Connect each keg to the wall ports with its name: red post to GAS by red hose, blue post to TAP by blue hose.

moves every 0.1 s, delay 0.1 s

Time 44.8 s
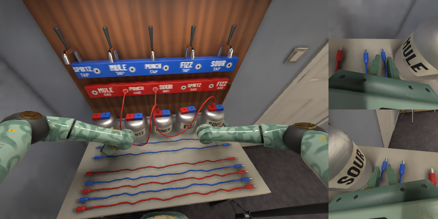C544 R584642344569561540551500414020e599568291 L411642323422560516519500598020e404560295

R474499513500495500500 L478500481500495500500 B501497474
R474500512500495500500 L479500481499495500500 B501497474
R473499511500494500500 L479499481500495500500 B501498475
R474500510500494500500 L480500481500495500500 B501498475
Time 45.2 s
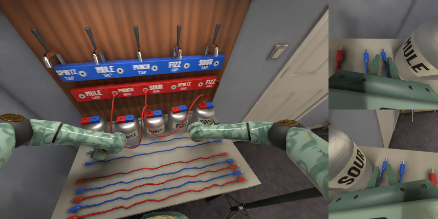C544 R573642350566560545557500418020e591570295 L402642316421560509512500599020e396559291

R474499510500495500500 L481500481500495500500 B501497476
R474500510500495501500 L482500481500494500500 B501497476
R475500509500495501500 L483499481500495501500 B501498476
R475499508500495500500 L482500481500495501500 B501498476
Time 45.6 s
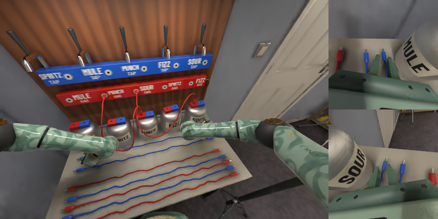C544 R562642354562561550563500422020e583571298 L394642308421561504504500600020e390558286

R475499507501495500500 L483500482500495500500 B501497478
R476499507501495500500 L484500482499495500500 B501497479
R477500506500496500500e482499504 L486499482499496500500 B501498479
R478499506500496500500 L486500482500496500500 B501498479
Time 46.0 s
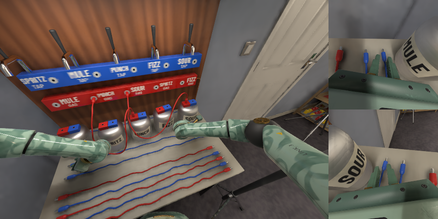C544 R551642358558560554568500427020e576572299 L387642300420560498497500600020e384557282

R478499505500496500500 L486500483500496500500 B501498480
R479500504500496500500 L488500483500496500500 B501498481
R480500504500496500500 L489499484500496500500 B501498482
R481499504500496501500 L489500485500496500500 B501498483
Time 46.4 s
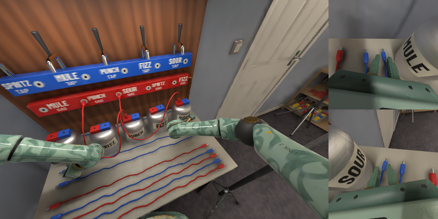C544 R542642360555560557572500431020e569572301 L381642293420560494492500600020e380556277

R483499503500497500500 L490500486500497500500 B500498484
R484499503500497500500 L491500486500497500500 B500498485
R485500502500497500500 L492499486500497500500 B501499486
R485499502501497500500 L493499488500498500500 B501499488
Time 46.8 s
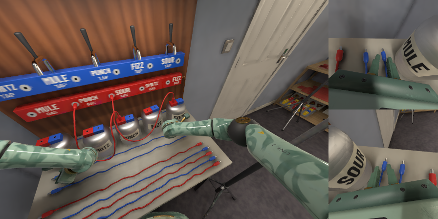C544 R535642361553561560575500434020e564573301 L377642287421560490487500599020e376555273

R487500502501498500500 L493500490500498500500 B500499489
R488499501500498500500 L494500490500498500500 B500499490
R490499501500498500500 L495499490500498500500 B501499490
R490500501500498501500 L495500492500498500500 B501499492
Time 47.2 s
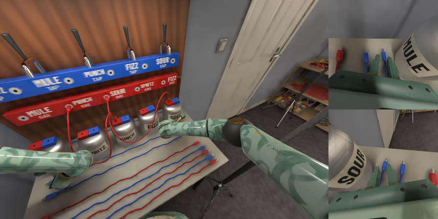C544 R529642362551560562577500436020e559573301 L374642282421560487484500599020e374555269

R493500501500498501500 L496500494 B500499493
R495499500 L497500495500499500500 B500499494
R495499500500499500500 L498499495500499500500 B500499495
L499500497
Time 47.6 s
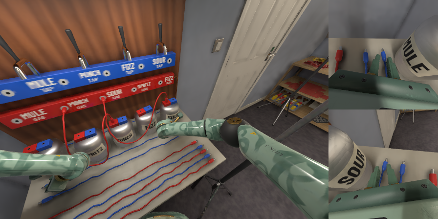C544 R526642363549561563579501439020e557573301 L372642280422561486482500598020e373554267

R497500500 L499500498 B500500498
hold
hold
hold
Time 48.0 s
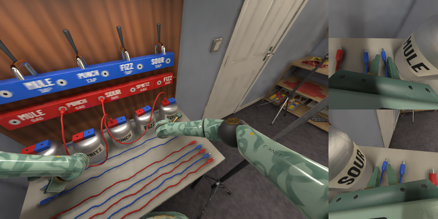C544 R525642363548561563579500439020e556574300 L372642279422561485481500598020e372554266

R505505506500502500506 L492505500500501500505e497504493
R508511512500503500500 L483511501500502500500e495508487
R508515513501503499500 L481514501e496511486
R506515510 L486515500500501500500e498511490
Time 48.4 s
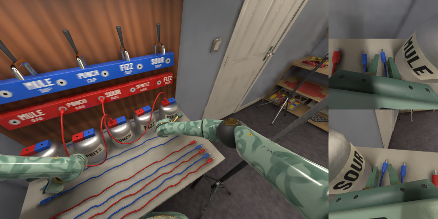C544 R526644365550561562578500437026e554574300 L368644279422560486482500598025e371556264

R505515506500501500500 L492515499e500512493
R503513503 L496514500e501512495
R501508501 L498509500
hold
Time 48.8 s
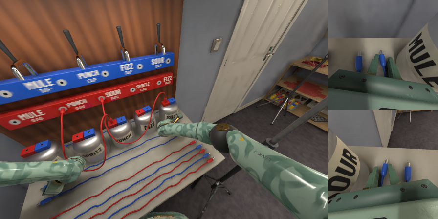C544 R528651368552560561576500435026e549578297 L364650279421560486483500599026e371561261

hold
hold
hold
R500501500500500500474 L499504499501500499475
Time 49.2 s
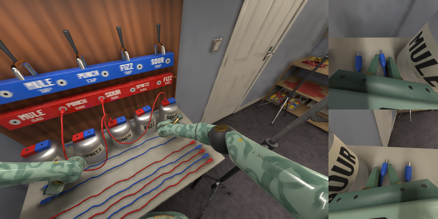C543 R528651369552560561576500435026e548578297 L364650279421560486483501599026e371561261

hold
hold
hold
hold
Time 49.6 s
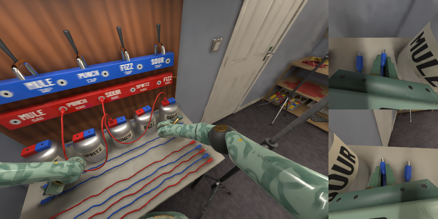C543 R528651368552560561576500436015e548578298 L364650279421560486483501599015e371561261

hold
hold
R502496498 L502494496503500497500
R503490494499499501500 L507483489506500494500
R505482490 L514467482509500491500
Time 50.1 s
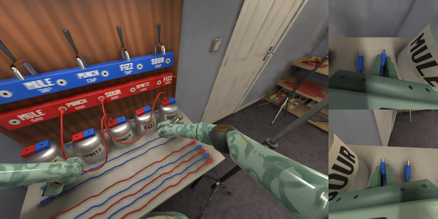C544 R529650367551560561577500436015e550578297 L365649277423562488483499599015e371560259

R507476485499500501500 L522456481511499488500
R506471482498499501500 L531452491510496486500
R505468481498499501500 L538452504509493484500
R503467480497499501500 L542455515507491484500
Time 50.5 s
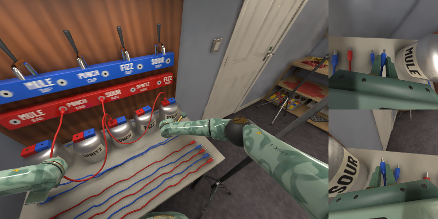C543 R530640361549563561578500437015e562573301 L376631273436576495479488597015e363549244

R500466478497499501500e522483505 L544456522505490483500
R496465477497499502500 L545457525505490483500
R493465477496498502500 L546457526505490483500
R491466478496498502500 L546458525505490483500
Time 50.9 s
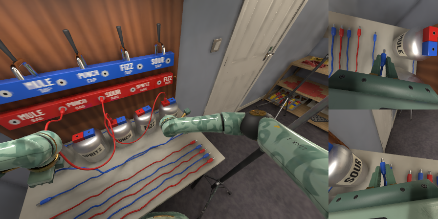C544 R530626352545567559579501439015e572567303 L394613282456590495462486592015e362544243

R490467478496498502500 L546458526505490483500
R489467478496498502500 L547457526506490483500
R488467478496498502500 L547457526506490483500e509482526
R488467477496498502500 L547457526506490483500
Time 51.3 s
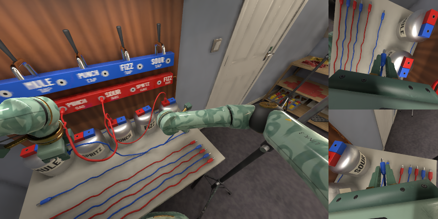C544 R525613343541571557582500442015e575560304 L413596293479598498446490584014e365540252

R488466477496498503500 L547457528506490483500
R489467477496498503500 L547460532508488483500
R489467477496498502500 L548464536510486485500
R488467477495498502500 L548469540511484487500
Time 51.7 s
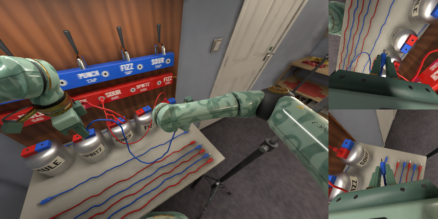C544 R520600334536576555583501445015e573549307 L432580307501600507432496573014e369533264

R488467477495498502500 L548473543513482488500
R489468478496499503500e492468500 L547478546514480490500
R489469479496498503500e495471499 L545481548515479492500
R491473482497498502500e493475498 L544484550516478493500
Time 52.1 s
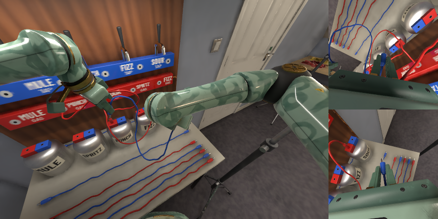C544 R515587325531580551585501447015e570534308 L451571325511596526414496551014e379528278

R493477485497499501500 L542489550516479493500
R494482488498499501500 L537504550515482493500
R496488491498499501500 L529522548513487494500
R497494495 L520537544510492495500
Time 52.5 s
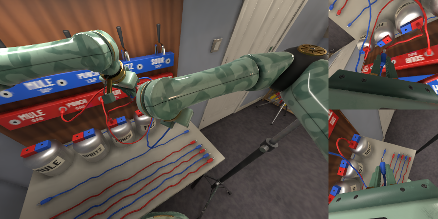C543 R512578320528583549586500449015e568525307 L466570346508588547403496525014e394526292

L514547540508496496500
L510548535507498496500
L508545531506498497500
L507534523505498497500
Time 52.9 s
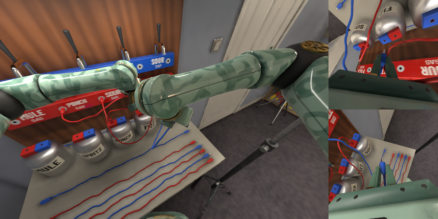C544 R512577319528583548586500449015e568523306 L472589362509583556402499518014e403540298

L505523515e508514503
L503512508502500499500e505505502
L501505504
hold
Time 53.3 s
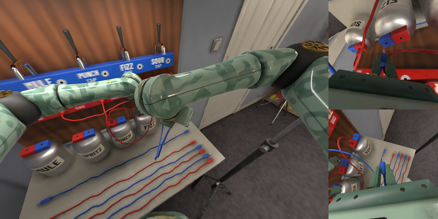C544 R512577319528583548586500449015e568523306 L474597368510580559401500517014e407547299

hold
hold
hold
hold
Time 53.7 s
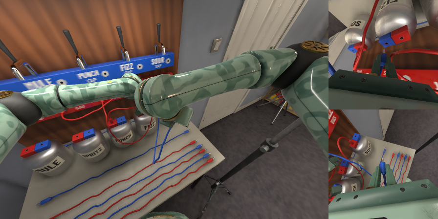C544 R512577319528583548586500449015e568523306 L474598369510580559401500517014e407547299

L501500499
hold
hold
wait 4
L498504499
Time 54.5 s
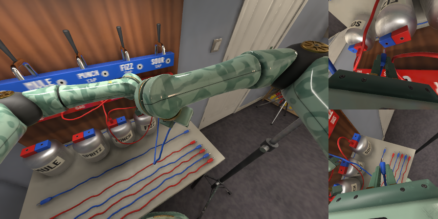C544 R512577319528583548586500449015e568523306 L474598368510580559401500517014e407547299

L497509499
L497512499
L499511499
L500509500
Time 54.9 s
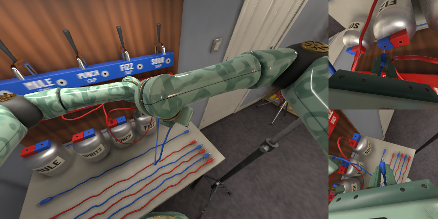C544 R512577319528583548586500449015e568523306 L473602368510580559401500517014e406549299

L500508500
L500508499
L500508499
hold
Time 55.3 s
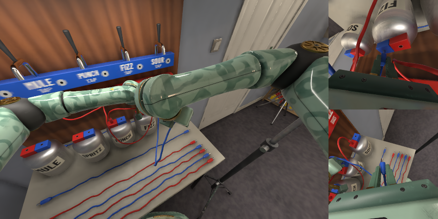C544 R512577319528583548586500449015e568523306 L473605369510580559401500517014e407551299

hold
hold
L500508499
R500499500 L500514499
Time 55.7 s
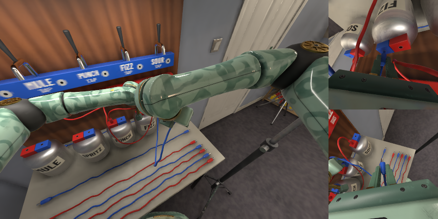C543 R512577319528583548586500449015e568523307 L473605369510580560401500517014e407551299

L500518499
L499520499
L499519499
L499515500
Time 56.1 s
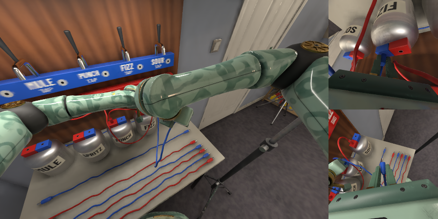C543 R512577319528583548586500449015e568523307 L473608369511578561401500517015e407554299

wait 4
L500509500
L500503500
L500500500
L500498500
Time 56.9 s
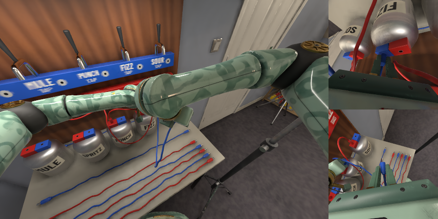C543 R512577319528583548586500449015e568523307 L473608368510579560401500517014e407553299

L500497500
hold
hold
L500497500501500500513
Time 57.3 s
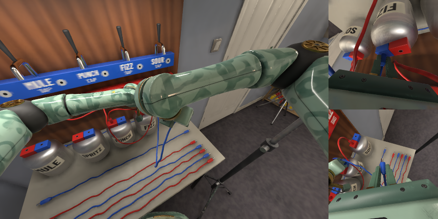C544 R512577319528583548586500449015e568523306 L473608368510580559401500517014e407553298

hold
hold
hold
L499496496
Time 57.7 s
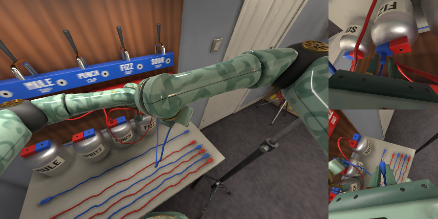C544 R512577319528583548586500449015e568523306 L473607369510580559401500517027e407553299

L498487489
R498497503501498501500 L499475488
R493493511503494503500 L500466492499500501500e496478501
R487488521504489505500 L500461492497501501500e498472502
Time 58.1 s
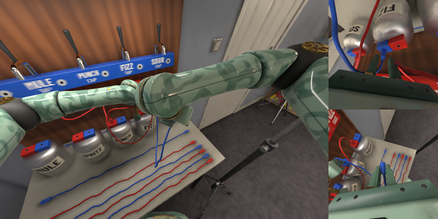C543 R511576320526583549587501451015e568523307 L473600365510580560402500517027e405550298

R482482531506483506500e510524502 L498459485496501502500
R478478537508480507500 L495460478496501502500
R475475539510478508500 L493460474496502502500
R475474541510477509500 L492463471495503503500
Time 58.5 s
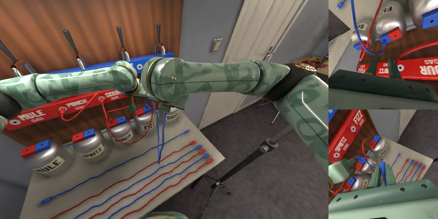C544 R503569333506580560596512473015e572533307 L471584359509583556402498519027e402539298

R475473542510477509500 L490465469494503503500
R476473541511477509500 L486470467493505504500
R475472540511477509500 L481476463491508504500
R474473541511478509500 L476486461490511504500
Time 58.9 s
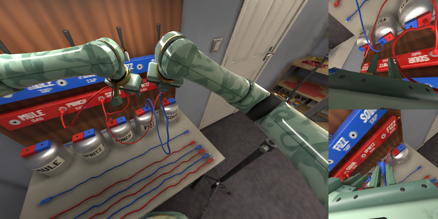C544 R494559350476571566596525507015e570552307 L466570346509587548403496526027e396528293

R471476543511478509500 L472497461489514505500
R470486543509480508500 L469506462489515505500
R469500540507484506500 L468509462489516505500
R473510532504490505500 L468511463488516506500
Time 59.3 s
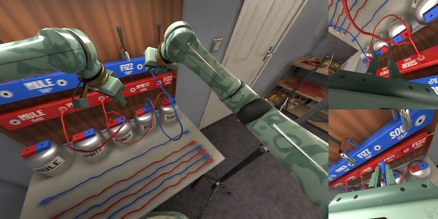C544 R482552368451560563587533537015e566556306 L455569330511594533411495545027e385526284

R480512523503495503500 L467513463488516506500
R489508513 L467516464489515507500
R495504504501499501500 L467518465490514508500
L466520467490513509500
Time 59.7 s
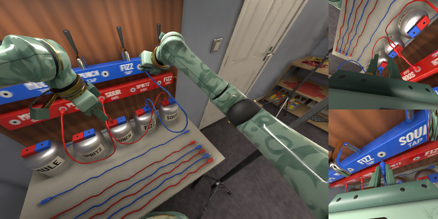C544 R475557377445557561583534544015e559558306 L442575315509598517423496564027e375529273

L466522470491512509500
L466525472492510510500
L465527474493509511500
L465529476494509512500
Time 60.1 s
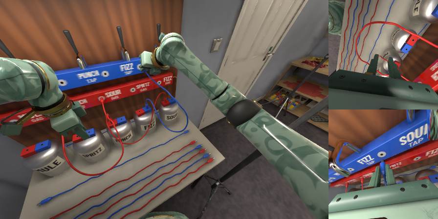C544 R475557377444556561583534545015e559558306 L428584303498600505435495576027e369533263

L466530477494508513500
L466531479495508513500
L466531480495507513500
L467531480496507513500
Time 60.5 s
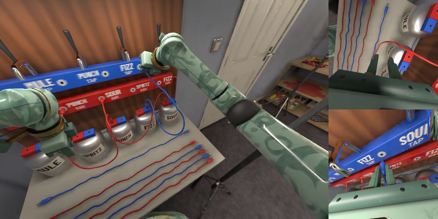C544 R475557377444556561583534545015e559558306 L413596294481598499446491584027e365538255

L467530480496507513500
L467530480496507512500
L467530480496507512500
L467530481496507513500
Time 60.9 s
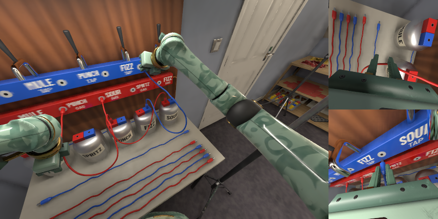C544 R475557377444556561583534545015e559558306 L399609285464593495457488590027e363542247

L468530481496508513500
L468529481496507513500
L468529480495506513500
L474526481493501513500
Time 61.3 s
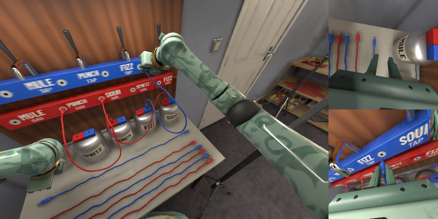C544 R475557377444556561583534545015e559558306 L386622277447584494469487594027e362545242

L483521482489494514500
L492520485487488514494
R500500501 L496526487486486514500e518521547
L499529491489488511500
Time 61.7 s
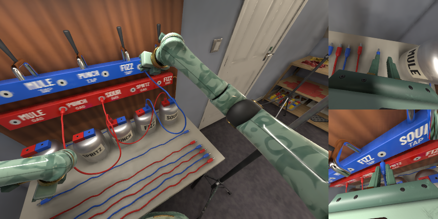C544 R475557377444556561583534544015e559558306 L379632270433570476462496592021e365551250

L500525496493492507500
L501518497497495503500
L501510498499498501500
hold
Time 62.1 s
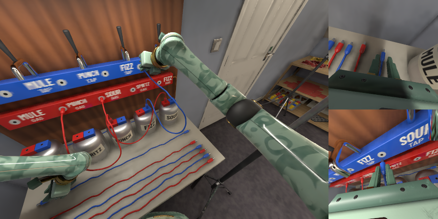C544 R475557377444556561583534545015e559558306 L379641268430560462453500588021e371558262

L501501500500500500500
hold
hold
L500499500
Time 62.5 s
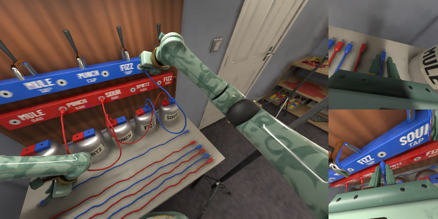C544 R475557377444556561583534545015e559558306 L379642268429560462453500588021e372559263

hold
hold
L500499500
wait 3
R498501503
R496503506
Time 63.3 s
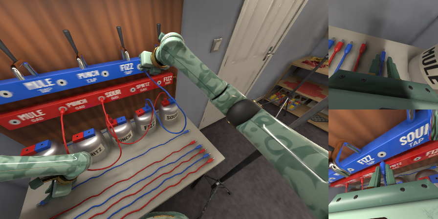C544 R475557377444556561583534545015e559558306 L379641268430560462453500588021e372559263

R495503507
R496501506
R497499506
R497499506
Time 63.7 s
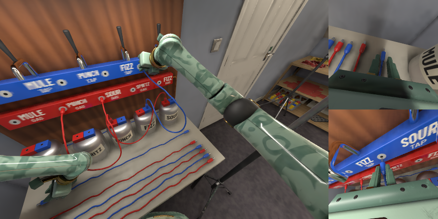C544 R473558380444557561583534545015e556557306 L379641268430560462453500588021e372559263

R496499507
R496499507
hold
hold
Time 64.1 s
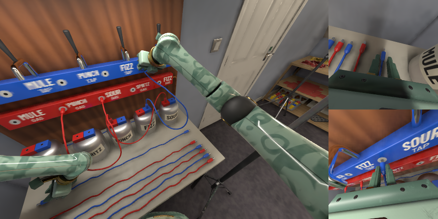C543 R472558382444557560583534545015e554555307 L379641268430560462453500588021e372559263

hold
R497500507
R494500511
R493501513502501501500
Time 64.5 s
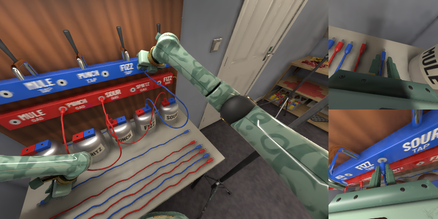C543 R471558383444557560583534545015e553555307 L379641268429560462453500588021e372559263

R492502515
R492502514
hold
hold
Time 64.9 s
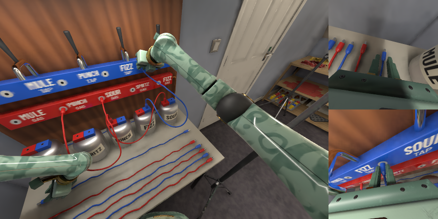C543 R469558386444557560583534545015e549553308 L378641269429560463453499588021e371559265

hold
hold
hold
R497501506501501501500
R499500502
